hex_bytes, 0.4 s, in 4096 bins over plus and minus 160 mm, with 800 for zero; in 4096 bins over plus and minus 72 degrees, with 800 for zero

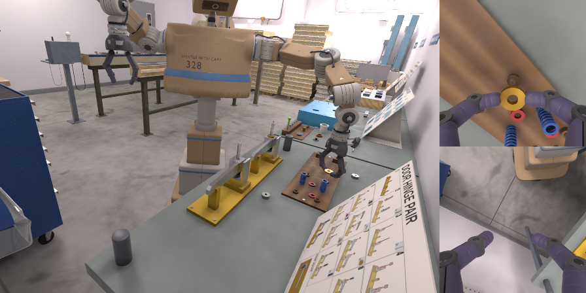R -339 164 864, 0 100 0, 99 0 -13, 50, tips 0 -33 146, 0 33 147. L 454 442 773, 0 100 0, 26 0 -97, 24, tips 0 21 130, 0 -20 130. Base. Camera 1311, 3 42 91, 100 -8 0

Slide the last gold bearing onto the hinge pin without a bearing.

8018057FF8008008009B08008008008008008005057A85FA80C7FA8CFEC6800800800800800800800800800
